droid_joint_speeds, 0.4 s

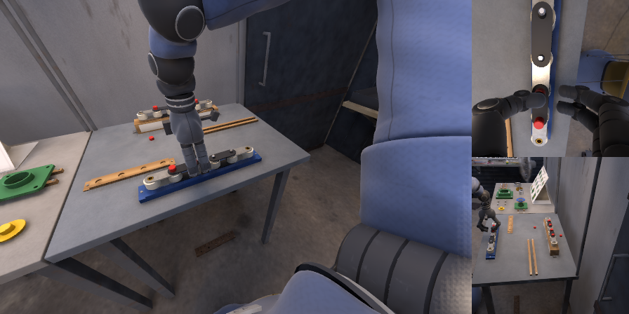R joints 140 32 -108 136 -65 34 14, 488 -79 70, 2 0 -100, -100 -2 -2, 18, tips 0 -19 154, 15 22 160, -15 22 160. Torso joints 408. Base. Camera 130 -40 384, 69 -33 -64, -43 -90 0

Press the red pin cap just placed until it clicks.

[0.10, 0.01, 0.02, -0.05, -0.02, 0.13, -0.04, 0.82, 0.000, -0.007, 0.006, 0.000, 0.000, 0.000, 0.000, 0.000, 0.000, 0.002, 0.000, 0.000, 0.000]
